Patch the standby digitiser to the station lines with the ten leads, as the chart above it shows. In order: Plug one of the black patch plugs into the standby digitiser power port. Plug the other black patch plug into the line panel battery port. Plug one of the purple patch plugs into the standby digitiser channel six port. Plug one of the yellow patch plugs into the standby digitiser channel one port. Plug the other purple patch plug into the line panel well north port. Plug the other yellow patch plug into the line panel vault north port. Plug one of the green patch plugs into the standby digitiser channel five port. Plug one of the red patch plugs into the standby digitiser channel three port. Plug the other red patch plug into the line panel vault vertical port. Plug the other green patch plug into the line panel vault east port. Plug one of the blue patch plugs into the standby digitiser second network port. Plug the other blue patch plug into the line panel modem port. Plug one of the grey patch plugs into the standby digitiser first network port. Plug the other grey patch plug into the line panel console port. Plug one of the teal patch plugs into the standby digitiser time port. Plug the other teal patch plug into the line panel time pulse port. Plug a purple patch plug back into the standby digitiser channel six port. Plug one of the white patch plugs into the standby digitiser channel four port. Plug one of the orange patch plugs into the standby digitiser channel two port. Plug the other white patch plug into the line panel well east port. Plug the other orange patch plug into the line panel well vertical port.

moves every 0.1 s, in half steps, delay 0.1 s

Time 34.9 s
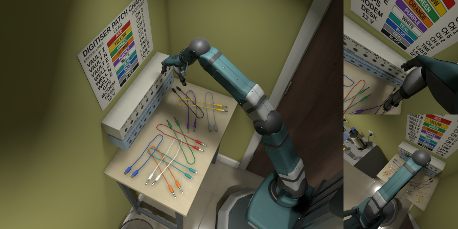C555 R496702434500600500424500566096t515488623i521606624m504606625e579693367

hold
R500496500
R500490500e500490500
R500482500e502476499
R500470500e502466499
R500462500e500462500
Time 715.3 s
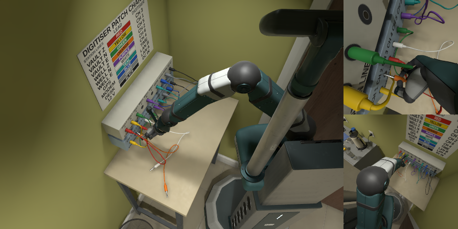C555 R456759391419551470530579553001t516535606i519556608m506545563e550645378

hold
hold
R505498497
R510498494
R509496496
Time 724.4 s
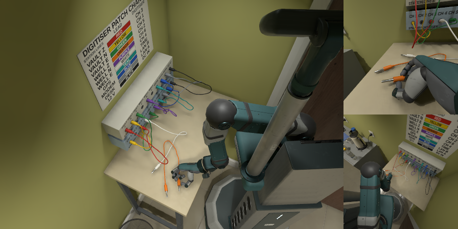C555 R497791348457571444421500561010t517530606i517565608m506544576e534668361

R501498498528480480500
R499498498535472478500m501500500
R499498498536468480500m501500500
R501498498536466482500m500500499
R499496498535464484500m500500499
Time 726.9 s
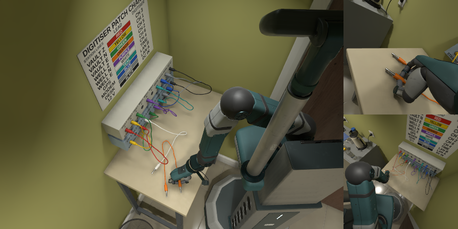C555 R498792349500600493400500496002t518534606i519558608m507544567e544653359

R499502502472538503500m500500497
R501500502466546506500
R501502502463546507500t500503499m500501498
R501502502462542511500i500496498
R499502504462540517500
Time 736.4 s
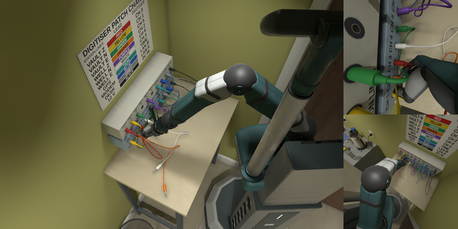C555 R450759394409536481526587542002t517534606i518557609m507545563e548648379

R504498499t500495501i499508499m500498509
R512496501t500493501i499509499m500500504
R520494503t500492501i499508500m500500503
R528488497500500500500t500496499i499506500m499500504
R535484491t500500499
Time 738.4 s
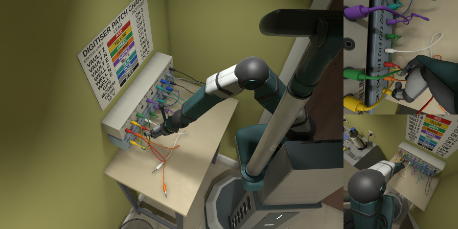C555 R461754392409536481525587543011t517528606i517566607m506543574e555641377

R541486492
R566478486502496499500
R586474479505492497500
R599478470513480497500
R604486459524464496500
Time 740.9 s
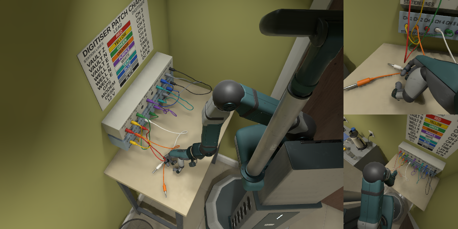C555 R488787365464582456423500564011t517528606i517566607m506543574e539658371

R468500519495508505500
R468500519497508505500
R469500515
R470500511
R469500508500502500500
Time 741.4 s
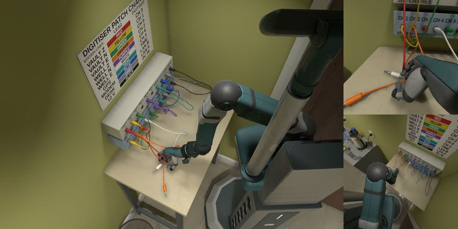C555 R479787369458579456427500569011t517528606i517566607m506543574e538661373

R471502507
R483508504
R492514498
R496516493
R498514493500498500500
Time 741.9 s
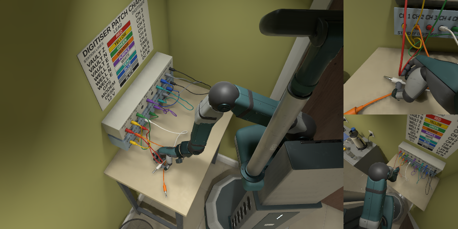C555 R474790369458579456427500569011t517528606i517566607m506543574e536664373

R499510496
hold
hold
hold
Rt500503500i500495500
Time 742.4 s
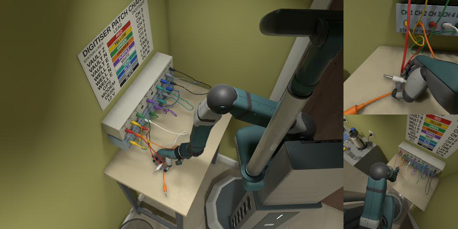C555 R473791369459579455427500568011t517528606i517566607m507543574e535665373

R501500498
Rt500503500
Rt500503500i501495500
Rt500503500i501495500
Rt500503500i501495500
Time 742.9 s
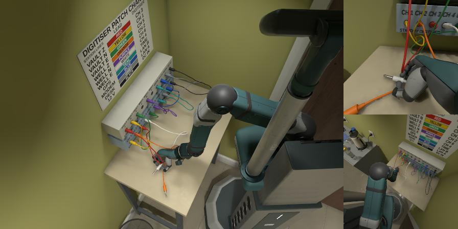C555 R473791368459579455427500568006t518531606i518561608m507543574e535665373

Rt500498500i500495500
Rt500501499i500498499
Rt501506497i501495497m500500497
Rt501510496i502492495
Rm500500497
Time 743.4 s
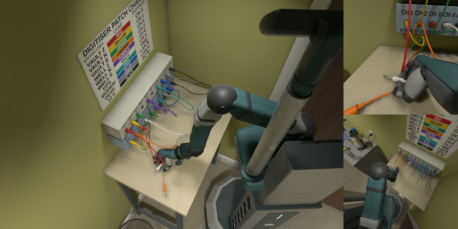C555 R473791368459579455427500568003t518532606i519556608m507543574e535665373

Ri501492496m500500497
Rt500504498i500496498m500500497
Ri500495498m500500497
Rt500504498m500500497
Rm500500497
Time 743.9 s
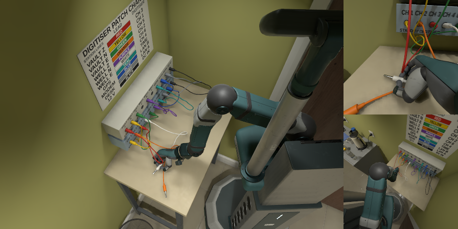C555 R473791368459579455427500568002t518533606i518557608m507544568e535665373

hold
Rm500500497
hold
Rt500505498i501494497m500501498
R504496501t501508496i502492495
R510490503t501509496i502490495
R522484502i502491495
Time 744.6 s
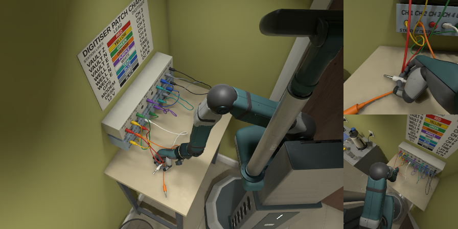C555 R474791368459579455427500568002t518533607i518557608m507544563e536665373

R537482499
R556484492
R568490485497500495500
R578490479497500489500i501490494m500501499
R583488476494500484500t501512494i502489493
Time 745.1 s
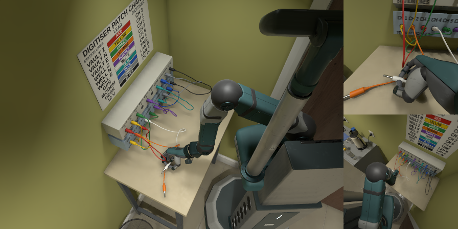C555 R486787367460580455427502568002t518533607i519557609m507545563e539659373

R587486475493500480500t501510495i502490494
R585486475493502478500t501512494i501489493
R570488479493502480500t501514492i497487492
R549490486496500484500t502515492i499486491
R525494492498500491500t503516491i501484490
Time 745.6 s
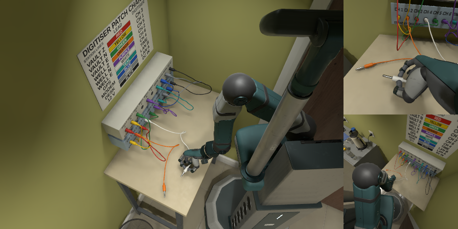C555 R509784361473583450430518569002t517534607i521557609m507545562e547649370

Rt503512493i502487492
Rt502508496i502491495
hold
hold
hold
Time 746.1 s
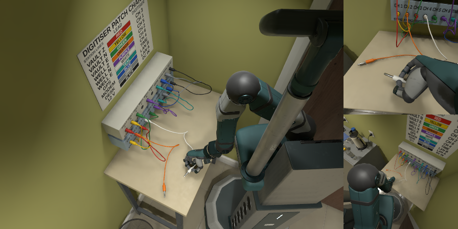C555 R512783360476583450430522569002t518534607i518557609m507545562e548647369

hold
hold
hold
R504480509496506491500
R507454520492516483500
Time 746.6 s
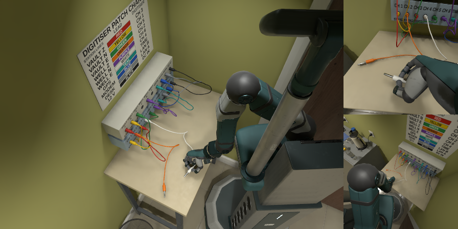C555 R512783361477583450431523569002t518534607i519557609m507545562e551644369

R510422534488528476500t501509496i502490494
R513400547484538473500i502491494
R511392561482548481500t501510495i502489493
R509394570482554491500t501512494i501488492
R504402582482558499500t501514493i500486491
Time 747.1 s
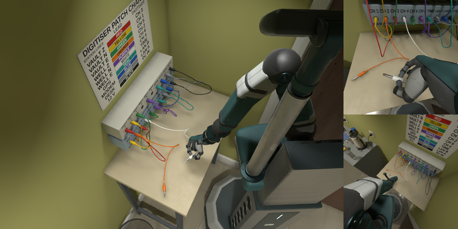C555 R514761370476581446459542581002t518534607i521556609m507545562e576627372

R499410591483562504500t502516491i499485489
R493420599483564504500t503517490i501483488
R486430604483562502500t503518490
R473442603485556502500
R464454600487550503500
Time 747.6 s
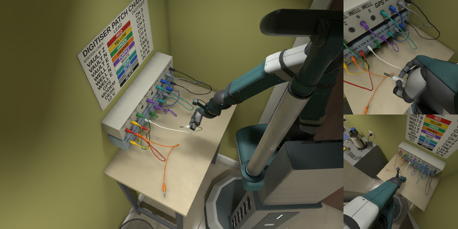C555 R512737394445571456507557582002t518534607i519556609m507545562e598621372

R453468593489542503500
R443482582491532504500
R439494569495522503500
R438502556497514503500
R442508549497510503500
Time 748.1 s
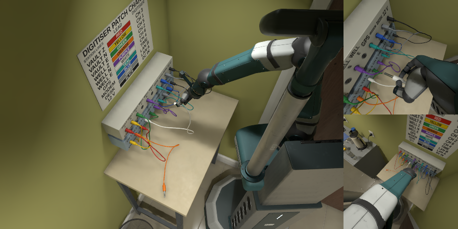C555 R497730417431566471532565569002t518534607i519556609m507545562e589623379

R447510544499508502500
R455510538
R463510530499504502500
R474510522
R484506514
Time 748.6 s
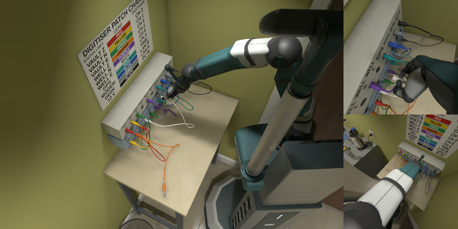C555 R483732428428565474536566566002t518534607i519556609m507545562e576629386

R492502508t501515492i503486491
Ri503485491
Ri503486491
Rt501510495i502490494
Rt501509495
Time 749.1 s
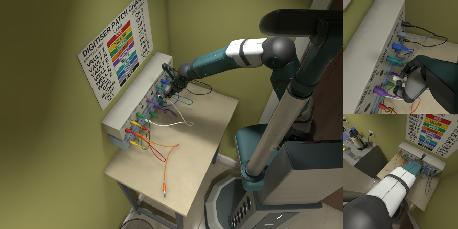C555 R480733430428564475536566565002t517534607i518556609m507545562e574631388

hold
hold
hold
hold
hold
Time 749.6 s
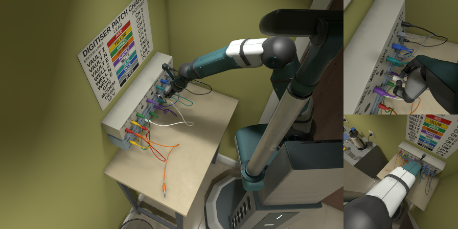C555 R480733430428564475536566565002t518534607i518556609m507545562e574630388

R498500501
R493500502
R491500504
R489498503t501511494i502489493
R489498503t502513493i503487492
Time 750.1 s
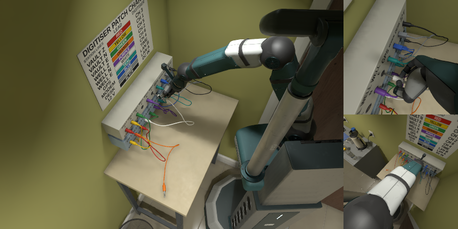C555 R479733430428564475536566565002t518534607i518556609m507545562e573631388

R490500506t502515492i503486491
R493500504t502516491i504484490
Rt502518490i504483489
Rt502519489i504482488
hold
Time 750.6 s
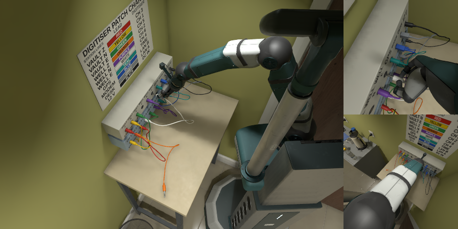C555 R478733431428564475536567565002t518534607i518557609m507545562e572632389

hold
R496500501
R493500502
R491498504501506511500
R492498506503514521500
R495498505501516521500
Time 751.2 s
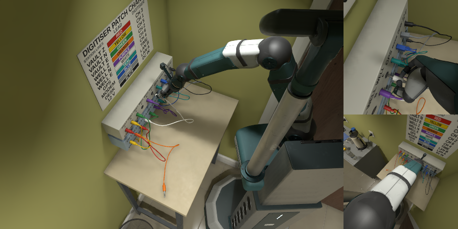C555 R477733432423560478535568564002t517534607i518557609m507545562e571632389

R493498504499516518500
R493498504499514518500
R493498504499514518500
hold
hold
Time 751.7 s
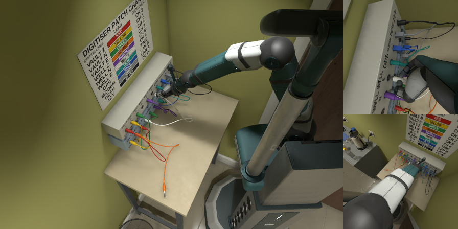C555 R475733433412546489532574558002t516534607i518557610m507545562e573631388

hold
hold
hold
R488498505
R479498509
R472498511
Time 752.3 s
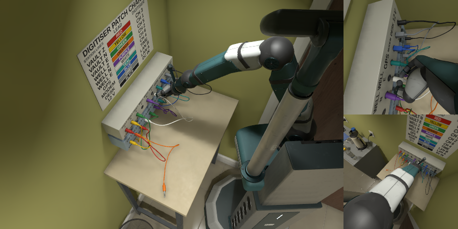C555 R475733433412547489532574558002t516534607i518557610m507545562e572631388

R470500513
R472500511
hold
hold
hold
R491500502t505516491i504483488m500499501
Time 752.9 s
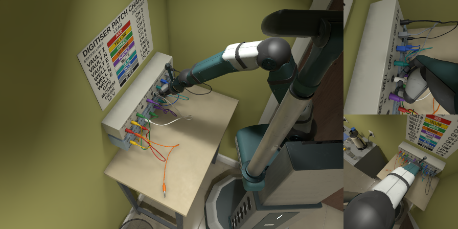C555 R473733434412546490532575558002t515534606i518557610m507545562e570633389

R501500496t504509496i502492494m500499505
Rt503500500i500502497m500500507
R501500496t502497501i500506498m500499510
R503500495t501496501i499507499m500498505
R503502495t501496501i499506500m500499504
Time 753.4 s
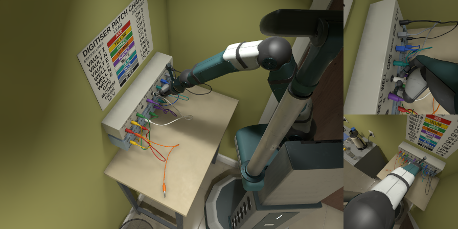C555 R473733434412546490532575558004t517533607i518559607m507544569e571632388

R503502495500500500500t500499499i499504500m499500503
R501500496
Ri500501500
Rm500501502
Ri500499500
Ri500498500
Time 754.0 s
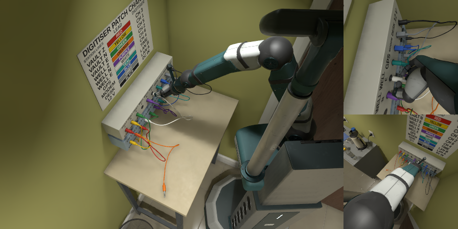C555 R474733433412546489532575558009t517530606i518566607m506543574e572631388

R502502499
R505502497499500502500i500498500
R506502493499502504500i500498500
R506502493499502504500
R508502494499502504500i500499500
R508500494m500500499
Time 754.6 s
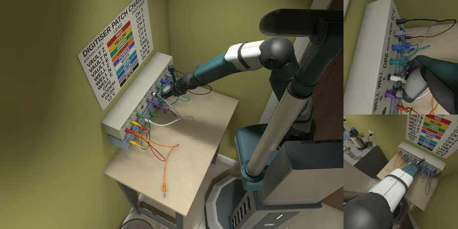C555 R475733432411544490531575558008t517531606i518563608m506544575e573631387

R506500493499502504500
R506502493
R505500495
R505500497499500502500
R502500499
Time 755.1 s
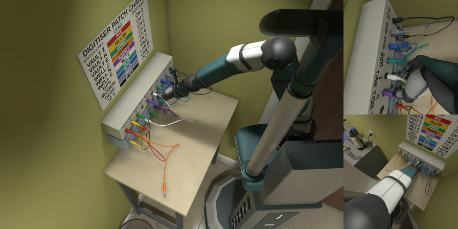C555 R477733431410542491530576557008t517531606i518563608m506544575e574630386

hold
R500500500500500500500
hold
hold
R499500502t500505500i500495500
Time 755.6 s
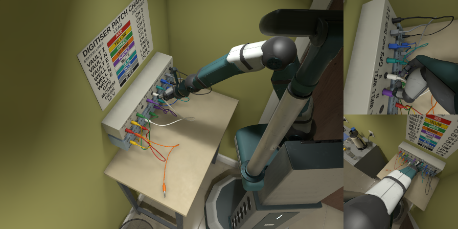C555 R477733430409542491530577557008t517531606i518563608m506544574e574630386

R497500503
hold
Ri501495500
Rt500501500i501495500
Rt500498500i501495500
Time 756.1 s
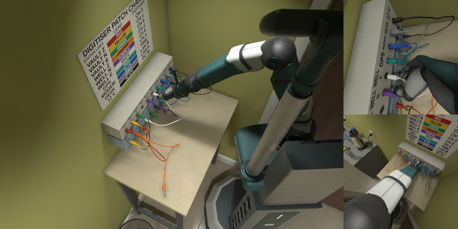C555 R476733431410542492530577557001t517535606i518558608m506544574e573630387

R493498504t500496500i500495500
R488498507t500502499i500496498
R483498508t501510495i501492495m500500497
R480498507t502517491i503487491
Rt502516491i503486491m500500497
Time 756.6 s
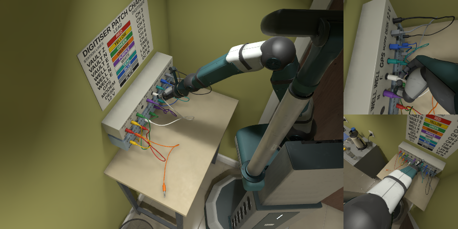C555 R476734431410542492530577557000t517535606i519553607m506544573e573631387

Rm500500497
Rm500500497
Rm500500497
Rm500500497
hold
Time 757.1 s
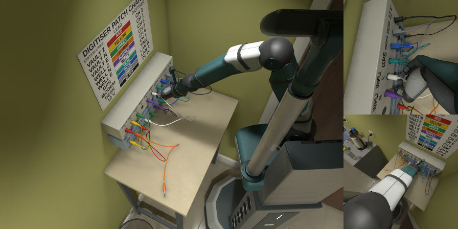C555 R475734432410542492530577557000t517537605i519553606m506544569e572631387

Rt502515492m500500497
R489496503
R486496505
Rm500500497
hold
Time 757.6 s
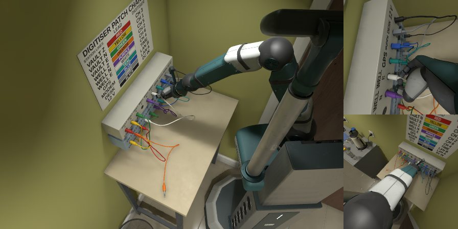C555 R474734432410542492530577557000t517537605i519553606m506545566e572632387

hold
hold
hold
hold
hold
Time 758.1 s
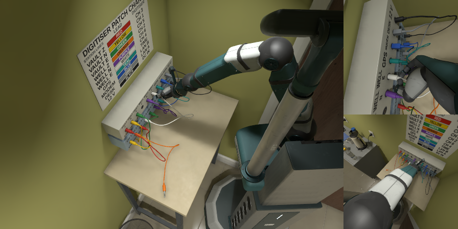C555 R474734432410542492530577557000t517538605i519553606m506545563e572632388

hold
hold
hold
R496498501t502514492i503486492
R501500496t501507496i501495496m500500502
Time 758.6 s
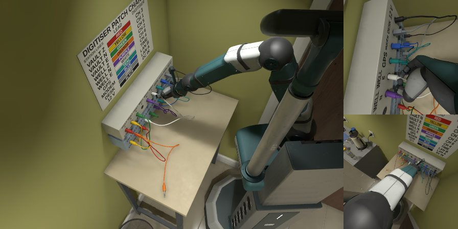C555 R474734432410542492530577557000t517538605i519553606m506545563e572632388

R503500497t500497500i499506500m500499508
Rt500493500i499512501m500497508
R511496499t499490502i498513501m500499509
R518492501500502500500t500491502i499508501m500501507
R529486499t500496501
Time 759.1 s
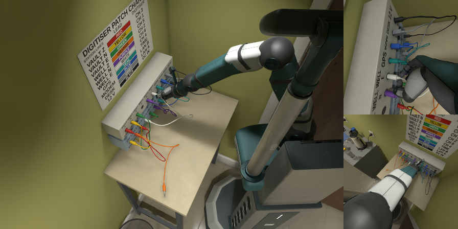C555 R476733431409542492530577557008t517530606i518565608m506543573e574630387

R538478495500502500500
R543474495500502500500i500499500m500500499
R538476495500502500500
R523486498500502500500
hold
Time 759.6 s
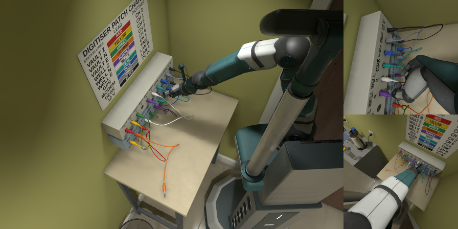C555 R485728431409542494531576556012t518528606i517566608m507544575e582626383

hold
hold
R501500498
hold
R500500500
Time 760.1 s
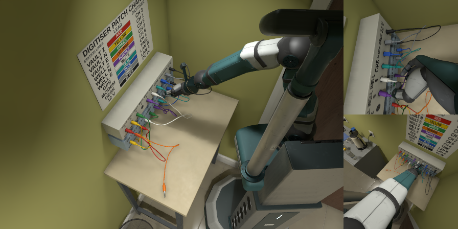C555 R486727430409541494531577556011t518528606i517565608m507544575e583626383

hold
hold
hold
hold
hold
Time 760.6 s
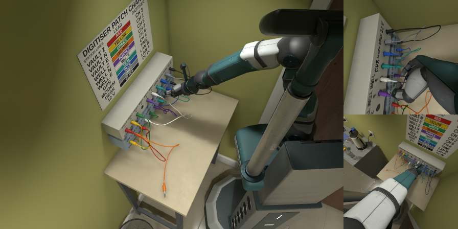C555 R486727430409541494531577556011t518528606i517565608m507544575e583626383

R516498486503492495500
R534494465507484489500
R552492441511472482500
R564494420514458477500
R559500402521442474500
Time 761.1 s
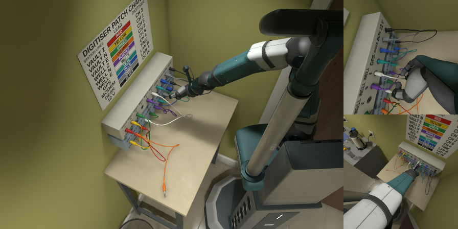C555 R493727423414549485530571564011t518528606i517565608m507544575e589623379

R547510392527430476500
R525520387530418479500
R508528382534410482500
R494534381536406487500
R484538380535406491500
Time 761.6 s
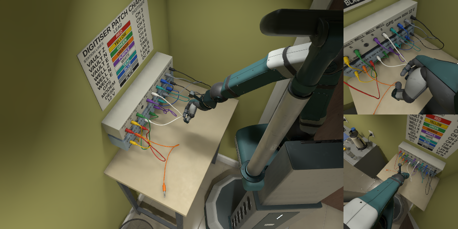C555 R505731394449573454489547587011t518528606i517565608m507544575e599620372

R476546384535408493500
R470550391536412497500
R466554398532418502500
R466558409530426504500
R465564419528434505500
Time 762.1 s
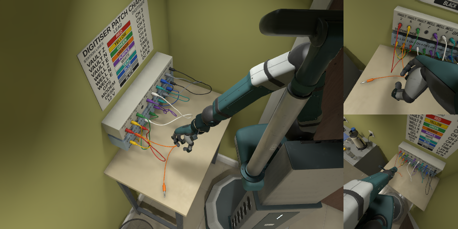C555 R501745366493591458424522561011t518528606i517565608m507544575e585624369

R463568428523444506500
R464570441521454507500
R465572452518460509500
R464574462514468508500
R464574470513474507500
